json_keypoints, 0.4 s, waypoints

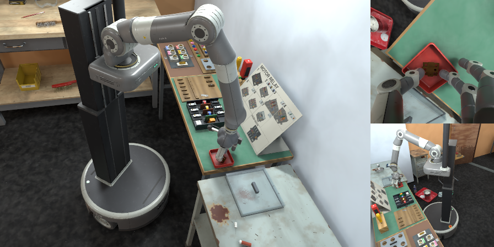R 579 46 39, 0 0 -100, 5 100 0, 33, tips 0 -30 176, 30 67 178, 0 26 179, -30 66 178. Base. Camera 702 -803 1081, -26 65 -72, 89 45 9
{"arm": {"points": [578.8, 45.6, 158.8, 577.3, 19.3, 38.8, 580.2, 72.0, 38.8], "thumb": [0.0, -29.7, 176.1], "index": [30.3, 66.7, 178.0], "middle": [0.0, 26.5, 178.6], "ring": [-30.3, 66.5, 178.1]}, "base": [0.0, 0.0, 0.000]}

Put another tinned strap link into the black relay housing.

{"arm": {"points": [577.7, 48.4, 180.7, 575.7, 12.8, 60.7, 579.6, 84.0, 60.7], "thumb": [0.0, -38.9, 166.1], "index": [30.3, 123.2, 158.0], "middle": [0.0, 36.2, 162.9], "ring": [-30.3, 123.0, 158.1]}, "base": [-0.1, 0.0, 0.000]}
